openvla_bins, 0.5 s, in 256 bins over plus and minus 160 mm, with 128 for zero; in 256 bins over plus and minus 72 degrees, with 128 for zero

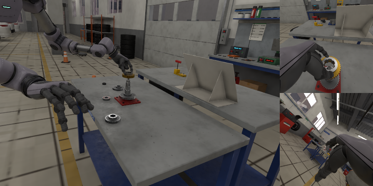R -166 63 455, 54 83 -12, 67 -51 -54, 96, tips 15 -12 123, 26 105 124, 5 106 125, -16 106 122, -40 102 103. L -79 -139 1187, 34 94 -1, -53 18 -83, 31, tips 14 -14 125, 23 -76 126, 5 -45 63, -12 -43 56, -28 -40 51. Base. Camera 484, 7 -94 -34

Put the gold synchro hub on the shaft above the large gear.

128 128 128 128 128 128 255 128 128 128 128 128 128 128 128 128 128 128 128 128 128 128 126 149 136 128 128 128 43 128 128 128 128 128 128 128 128 128 128 128 128 128 128 128 128 128 128
